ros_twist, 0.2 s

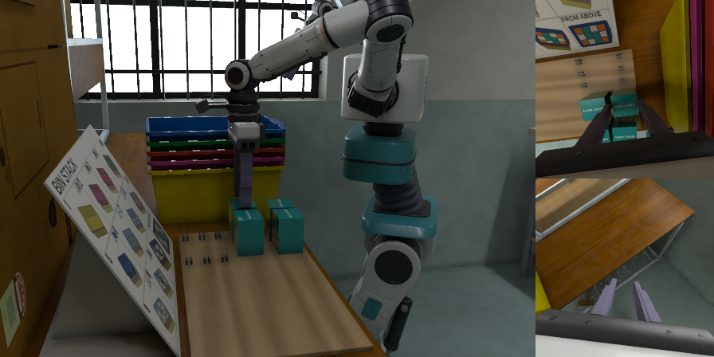R 425 -327 1208, 45 9 -89, -20 -96 -20, 38. L 281 484 1003, 0 0 -100, 52 -86 0, 64. Base. Camera -95 1447 1330, 30 -91 -27, -95 -32 2

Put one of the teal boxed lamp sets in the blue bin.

right_twist: {linear: {x: 0.000, y: 0.000, z: 0.000}, angular: {x: 0.00, y: 0.00, z: 0.00}}
right_gripper: {position: 0.038}
left_twist: {linear: {x: 0.003, y: -0.003, z: -0.050}, angular: {x: 0.00, y: 0.00, z: -0.02}}
left_gripper: {position: 0.064}
cmd_vel: {linear: {x: 0.000, y: 0.000}, angular: {z: 0.00}}
